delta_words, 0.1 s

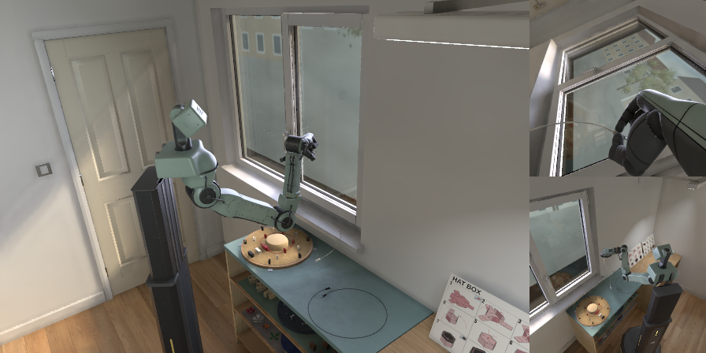R 187 728 1838, 52 76 38, -4 -42 91, 0, tips 22 44 129, 25 65 132, 8 54 76, -13 52 67. Base. Camera 1381, -3 41 91, 100 6 0

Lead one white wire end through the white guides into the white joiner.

R left 36 up 1 near 5 tipaway 1 ccw 11 tipright 1 open 1t501516490i503484490m500500500r500500500 B500500500
